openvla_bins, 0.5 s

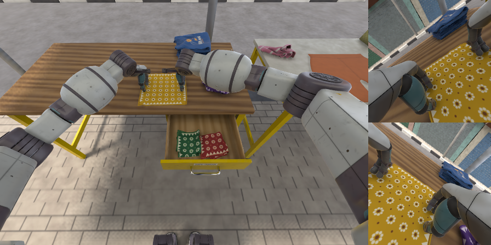R -16 -221 854, 0 57 82, -5 -82 57, 34, tips 21 31 153, 30 85 154, 6 85 154. L -233 -218 850, 0 56 83, -1 83 -56, 34, tips 21 -31 153, 30 -85 155, 6 -85 154. Base. Head 0 56. Camera 1407, 0 -56 -83

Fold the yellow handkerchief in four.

128 130 131 128 128 128 72 128 128 128 128 128 128 128 128 128 129 130 131 128 128 128 73 128 128 128 128 128 128 128 128 128 128 128 128 128 128
